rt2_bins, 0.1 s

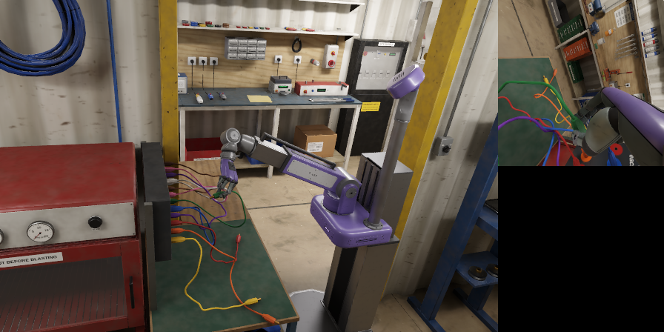R 661 97 382, 47 5 -88, -26 96 -9, 15, tips 12 32 121, 24 61 122, 7 62 123, -8 29 64, -17 31 57. Base. Camera 967 1343 1157, -28 -85 -45, -96 28 8

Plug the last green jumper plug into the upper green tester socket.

0 149 126 132 124 125 118 254 129 128 129 128 128 128 128 128 128 128 128 128 128 128 128 128 128 128
